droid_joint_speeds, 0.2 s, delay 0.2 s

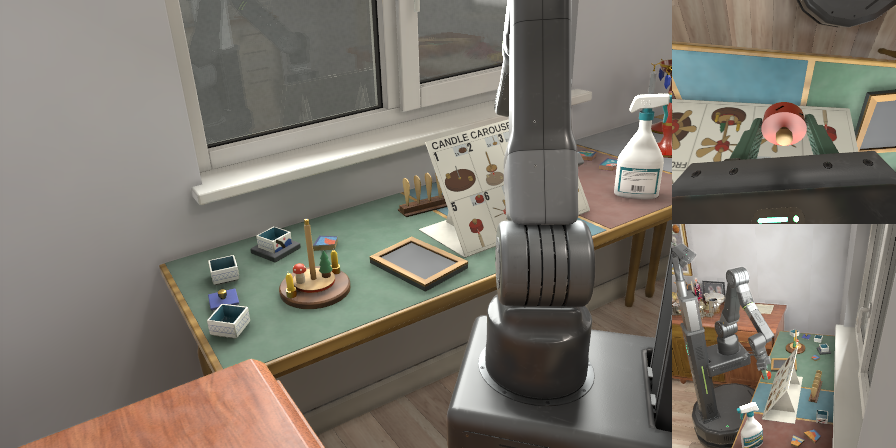R joints 78 33 98 12 41 -55, 120 -455 102, 17 -12 -98, 53 85 -1, 53. Torso joints 354. Base. Camera 30 753 645, 36 -83 -43, -93 -36 -9

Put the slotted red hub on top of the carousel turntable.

[-0.56, -0.27, 0.22, -0.07, -0.04, 0.34, 0.62, 0.000, 0.000, 0.000, 0.00]
